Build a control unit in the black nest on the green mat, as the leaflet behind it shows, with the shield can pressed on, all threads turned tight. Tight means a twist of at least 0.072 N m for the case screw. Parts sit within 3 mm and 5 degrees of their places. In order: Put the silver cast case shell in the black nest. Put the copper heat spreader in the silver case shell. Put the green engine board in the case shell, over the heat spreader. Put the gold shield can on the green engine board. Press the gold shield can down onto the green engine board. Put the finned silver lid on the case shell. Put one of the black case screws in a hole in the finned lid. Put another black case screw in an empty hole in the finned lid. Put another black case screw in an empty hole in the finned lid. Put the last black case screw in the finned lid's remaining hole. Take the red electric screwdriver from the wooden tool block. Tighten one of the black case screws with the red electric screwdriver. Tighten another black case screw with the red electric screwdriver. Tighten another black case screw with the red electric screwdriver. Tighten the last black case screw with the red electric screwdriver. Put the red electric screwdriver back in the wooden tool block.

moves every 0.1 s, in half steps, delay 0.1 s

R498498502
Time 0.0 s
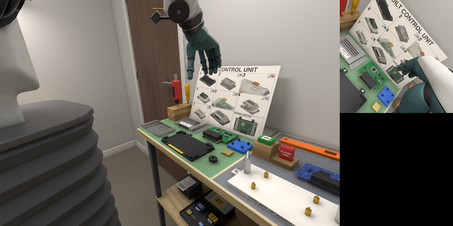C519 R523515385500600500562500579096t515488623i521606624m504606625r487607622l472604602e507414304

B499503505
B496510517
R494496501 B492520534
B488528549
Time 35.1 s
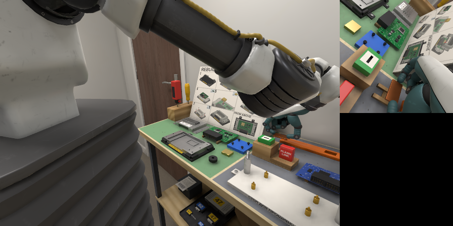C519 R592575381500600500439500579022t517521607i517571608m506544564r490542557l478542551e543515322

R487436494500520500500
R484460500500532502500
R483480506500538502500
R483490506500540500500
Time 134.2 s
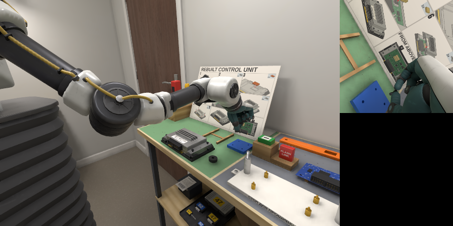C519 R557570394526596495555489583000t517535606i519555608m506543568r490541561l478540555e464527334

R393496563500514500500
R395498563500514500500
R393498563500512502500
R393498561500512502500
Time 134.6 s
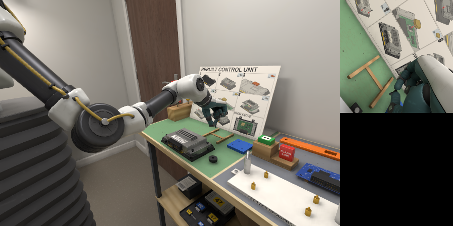C519 R536570407525596493563489577000t517535606i519555608m506543568r490541561l478540555e451537337

R395496559500512500500
R397498559500514500500
R406502554500512500500
R421506546500508500500
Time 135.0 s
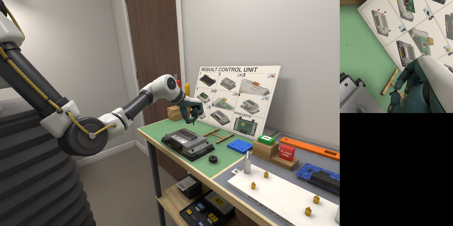C519 R516570418525596491569489571000t517535606i519555608m506543568r490541561l478540555e435545349

R439516534500506500500
R456524525
R469528518
R478522511
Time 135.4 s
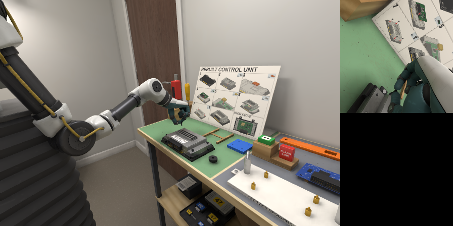C519 R507575424524596490571489569000t517535606i519555608m506543568r490541561l478540555e425547355

R485518506
R494510503
R498504502
hold
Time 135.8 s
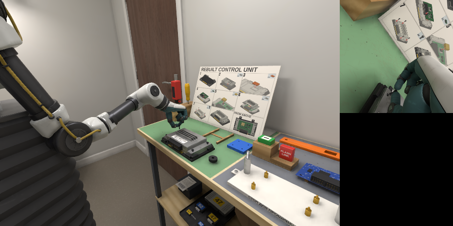C519 R505578425524596490571489569000t517535606i519555608m506543568r490541561l478540555e423548355

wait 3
R498498500
R500498500
hold
hold
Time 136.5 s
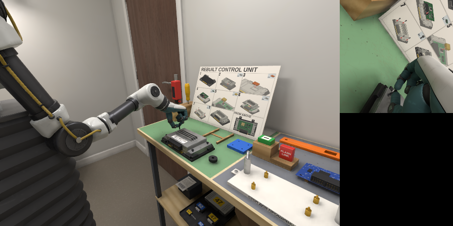C519 R505578425524597490571489570000t517535606i519555608m506543568r490541561l478540555e423547355

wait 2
R500500498
R500504498
R500506498
hold
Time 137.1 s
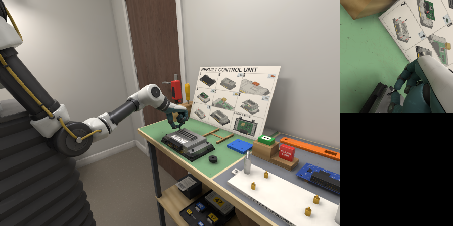C519 R506579424524597490571489570000t517535606i519555608m506543568r490541561l478540555e423547355

R498500500
R498500500
hold
R498500500
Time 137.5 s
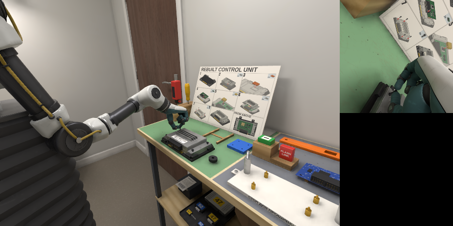C519 R506580424524597490571489570000t517535606i519555608m506543568r490541561l478540555e423548355

hold
R498500500
hold
R498500500
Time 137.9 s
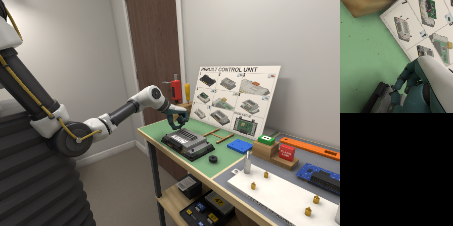C519 R506580424524597490571489570000t517535606i519555608m506543568r490541561l478540555e423548355

hold
R496500499
R496502499
R498504500
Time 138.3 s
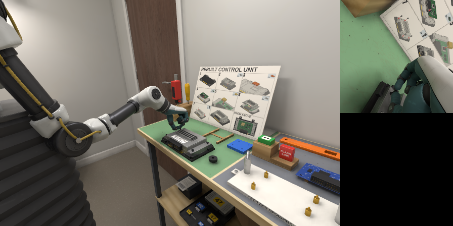C519 R506581424524596490571489570000t517535606i519555608m506543568r490541561l478540555e423548355

R498496500
hold
hold
hold
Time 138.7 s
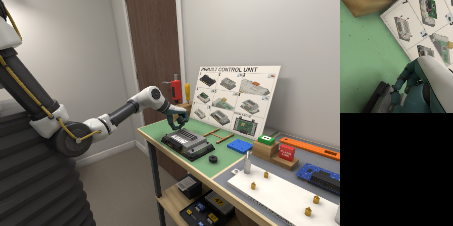C519 R506581424524597490571489570000t517535606i519555608m506543568r490541561l478540555e423548355

hold
hold
hold
hold
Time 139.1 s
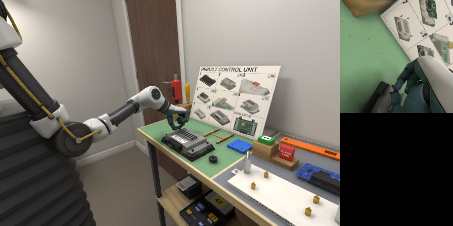C519 R506581424524597490571489570000t517535606i519555608m506543568r490541561l478540555e423548355

R498498502
hold
hold
R498500500
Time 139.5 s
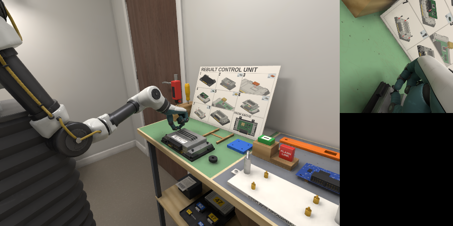C519 R506581424524597490571489570000t517535606i519555608m506543568r490541561l478540555e423548355

R498500498
hold
R500500498
R500502500
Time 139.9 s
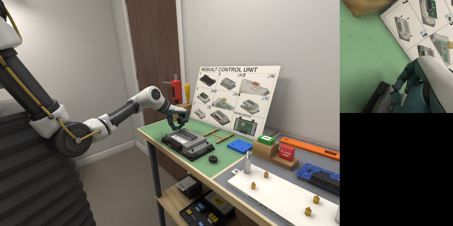C519 R506581424524597490571489570000t517535605i519555608m506543568r490541561l478540555e423548355

R498498500
R498498500
hold
hold
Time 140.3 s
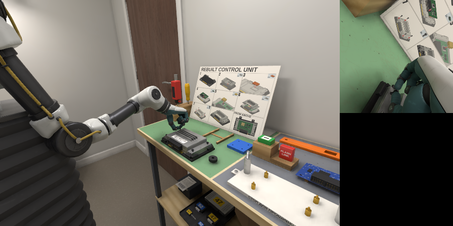C519 R506581424524597490571489570000t517535605i519555608m506543568r490541561l478540555e423548354

hold
hold
R500494500
R500488500
R500484500
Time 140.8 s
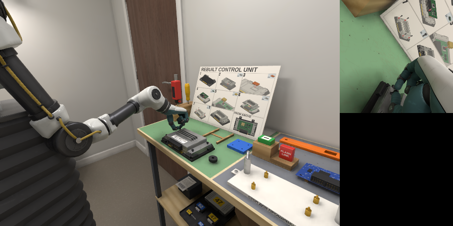C519 R506581424524597490571489569000t517535606i519555608m506543568r490541561l478540555e424548354

R498482502
R498486502
hold
hold
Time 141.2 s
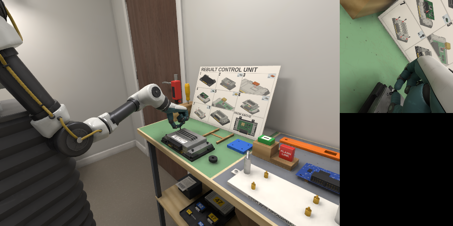C519 R506578424524597490571489570000t517535606i519555607m506543568r490541561l478540555e424547355

hold
R498498500
R496500499
R496502499
R496502499
R496502499
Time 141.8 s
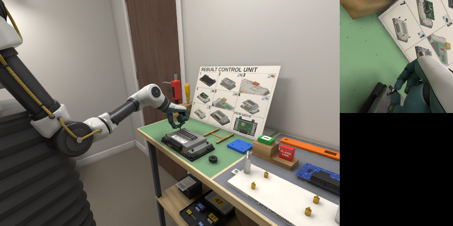C519 R506579424524597490571489570000t517535606i519555607m506543568r490541561l478540555e424547355

hold
R498500502
hold
R498500500
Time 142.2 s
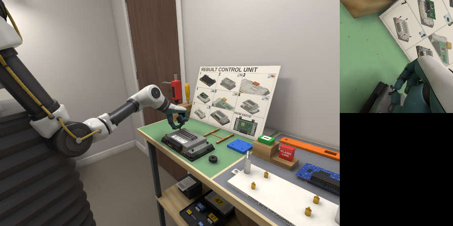C519 R506580424524597490571489570000t517535606i519555607m506543568r490541561l478540555e423548355

hold
R498500500
hold
R498500500
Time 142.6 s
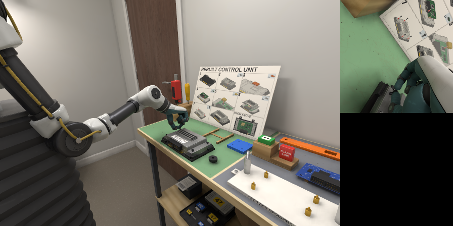C519 R506580424524597490571489570000t517535606i519555607m506543568r490541561l478540555e423548355

R498500500
R498502500
R498502500
R498502500t501502500
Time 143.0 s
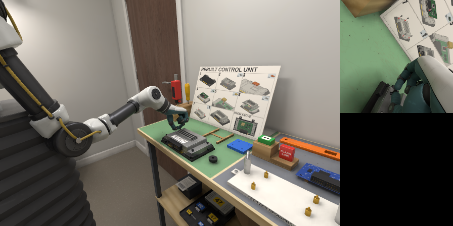C519 R506581424524597490571489570000t517535606i519555607m506543568r490541561l478540555e423548355

R498502500
hold
hold
hold
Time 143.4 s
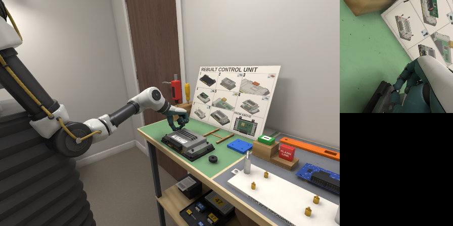C519 R506582424524597490571489570000t518535606i519555608m506543568r490541561l478540555e423548354

Rt500501500
Rt499500500i500499500
Rt500498500i500502500
Rt500495501i499504500
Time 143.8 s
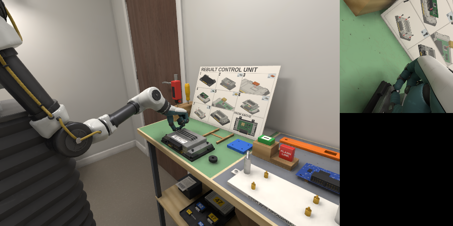C519 R506582424524597490571489570000t517535607i519555608m506543568r490541561l478540555e423548354

Rt500497500i499506500m500500501r500500501l500500501
Rt500499500m500500502r500500502l500500502
Rm500500504r500499503
Ri500501500m500499503r500499503l500500502
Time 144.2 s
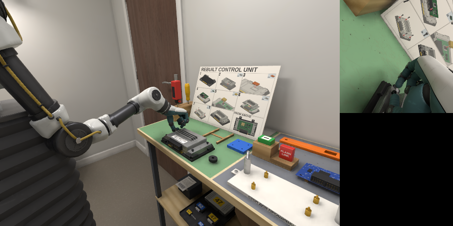C519 R506582424524597490571489570005t518532607i518560608m506543570r490541562l478540557e423548354

Rm500500502
Rm500500502r500500502l501499502
R498490500
R498476500m500501502
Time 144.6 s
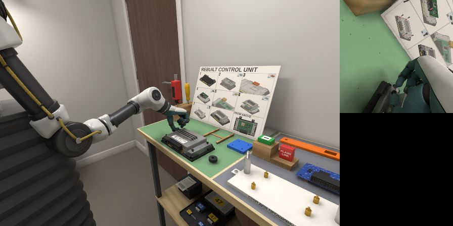C519 R506581424524597490571489570005t518532607i518561608m506543573r491540565l479539559e423548354

R498452500
R498432500
R498426502
R498438502
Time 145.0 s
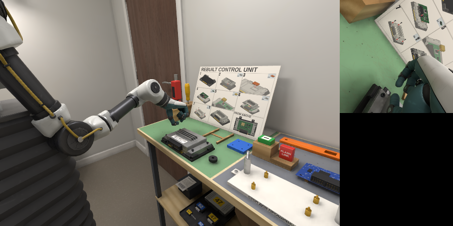C519 R506572424525596490571489569005t518532607i518561608m506544574r491540566l479539559e424547355

R498462500
R498480500
hold
hold
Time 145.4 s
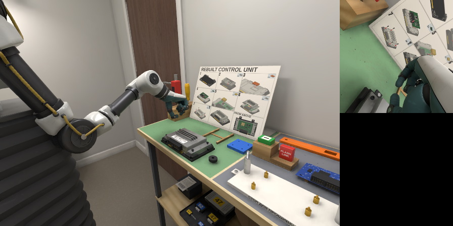C519 R506566424524597490571489570005t518532607i518561608m506544574r491540566l479539559e426546357

hold
B501504497
B503514490
B506528479
B509541469
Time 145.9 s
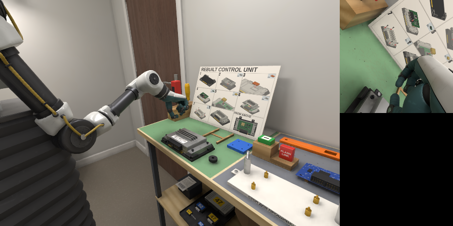C519 R505566423524597490572489568005t518532607i518561608m506544574r491540566l479539559e421546360

B512552462
B514558458
B514559457
B513554460
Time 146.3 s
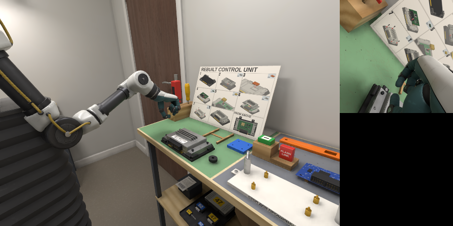C519 R494565426523596487580489559005t518532607i518561608m506544574r491540566l479539559e405546371

B511547465
B508535473
B504520484
hold
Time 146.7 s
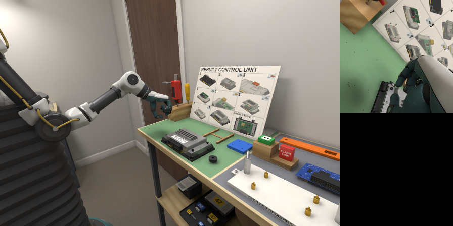C519 R488566427522596485585489552005t518532607i518561608m506544574r491540566l479539559e395546379

hold
hold
hold
hold
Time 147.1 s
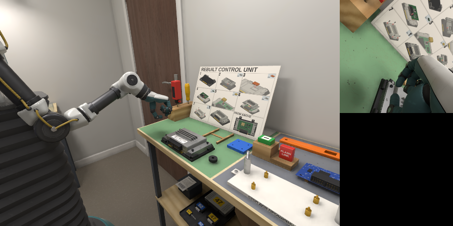C519 R489566425521597485585489551005t518532607i518561608m506544574r491540566l479539559e395546379

hold
hold
hold
hold
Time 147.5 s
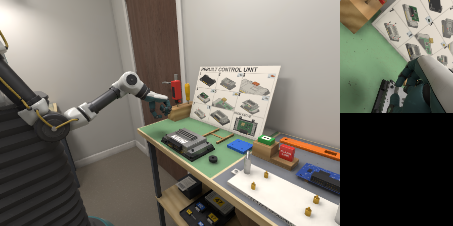C519 R488566427522596485585489551005t518532607i518561608m506544574r491540566l479539559e395546379

hold
hold
Ri500501501
Rt500495506i499508509m500500508r499499503
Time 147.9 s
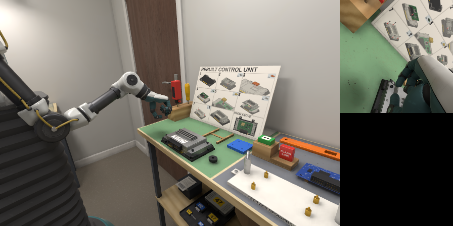C519 R488566426521597485585489551005t518532607i518561608m506544574r491540566l479539559e395546379

Rt500480516i498522517m499508528r499498518l501497510
Rt500467517i501536515m497534546r497521547l500505533
Rt498464509i503531506m498557539r496555551l495534547
Rm499553520r498559534l491563531
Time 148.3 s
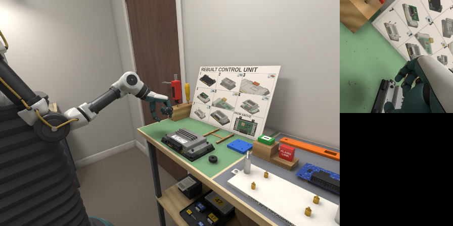C519 R488566426521597485585489551057t518506624i517594627m505563615r489547603l479538584e395546379

Rt498488498i503507498m500527503r500544509l495553510
Rm500511500r501520499l497530495
Rr500510498l500511495
Rl499506497
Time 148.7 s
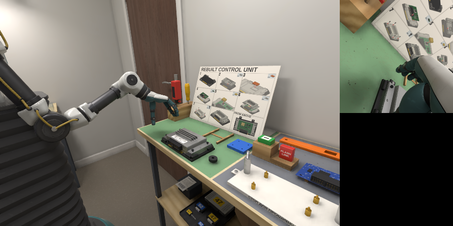C519 R488566426521597485585489551096t515489623i521603625m504604625r487604623l472600605e395546379

hold
hold
hold
hold
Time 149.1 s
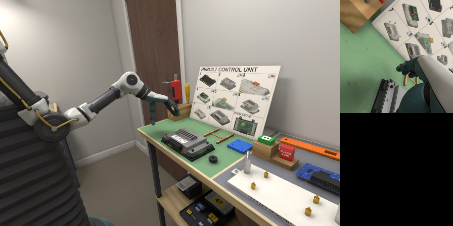C519 R488566426521597485585489551096t515488623i521604625m504606626r487607622l472605602e395546379

R500482512502500502500t500512502i500493501m500493500r500493500l501495503
R505464525t500517502i500488501m500488500r500488500l501491505
R512440546503498506500t500515501m500489500r500489500l501491504
R517424559505498509500i500494499m500489500r500489500l500491504
R521408569507498511500i500495499m500496500r500495500l500494503
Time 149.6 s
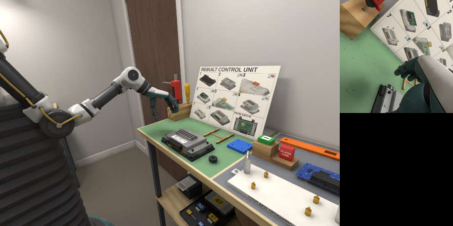C519 R489560431519597486585490551075t515503625i521592627m504595626r487596622l473596606e398544384

R521404573509498511500i500498500m500495500r500496500
R520402575509496511500i500498500r500497500
R518404575509496511500t500508500i500499500
R520410579507498509500t500501500
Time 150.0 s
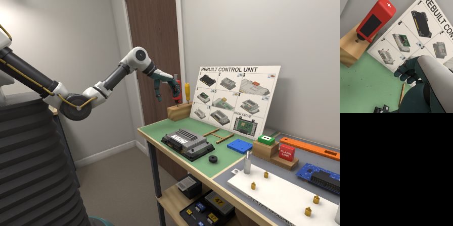C519 R494540447511599492585495553067t515506625i521588626m504588626r487589622l473590609e412530403

R523420588507498509500t500509500i500497500m500497500
R525438598507498509500t500497500i500499500m500500499
R528456607507498509500t500496500
R527478602505498507500m500501500
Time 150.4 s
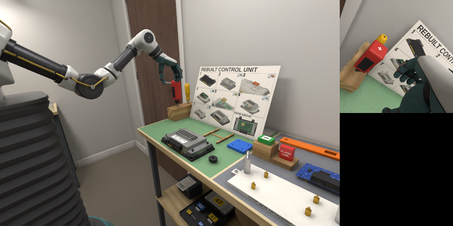C519 R499527462505600496584498554059t515512625i521586626m504586625r487588622l473590609e418517413

R524492594505498505500
R518500575
R513502556504500501500
R506502533
